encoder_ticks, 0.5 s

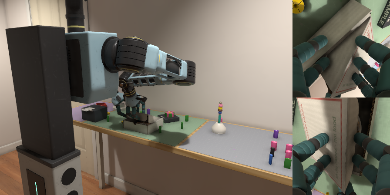R joints 73 19 -99 113 -136 86 99, 415 2 893, 44 0 -90, -90 1 -44, 33, tips 19 -24 130, 19 25 131, -19 24 131, -19 -24 131. L joints 58 56 -86 112 -107 37 18, 456 88 874, 27 -58 -77, 73 -40 56, 38, tips 19 27 131, 19 -27 131, -19 -26 130, -19 27 131. Torso joints 730. Base. Camera -497 -674 1245, 81 55 -22, 56 -83 -1
2883,2270,918,3335,497,3028,3175,33,19,-24,130,19,25,131,-19,24,131,-19,-24,131,2709,2690,1075,3321,827,2472,2248,38,19,27,131,19,-27,131,-19,-26,130,-19,27,131,730,0,0,2048

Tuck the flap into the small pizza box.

2865,2265,901,3321,483,3015,3178,19,19,-20,129,19,17,129,-19,17,129,-19,-17,128,2708,2687,1074,3315,827,2472,2246,38,19,27,131,19,-26,131,-19,-44,133,-19,27,131,729,0,0,2048
